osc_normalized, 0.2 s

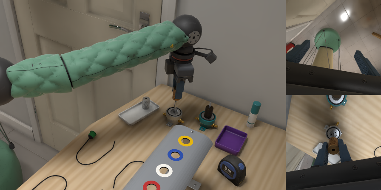R 951 -432 120, 0 0 -100, 0 -100 0, 24. L 445 -15 365, 0 0 -100, 0 -100 0, 110. Camera 694 -1196 710, 15 78 -61, 99 -16 4

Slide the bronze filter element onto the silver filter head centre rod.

[-0.002, 0.003, -0.030, 0.000, 0.000, 0.000, 0.99, 0.000, 0.000, 0.000, 0.000, 0.000, 0.000, -1.00]
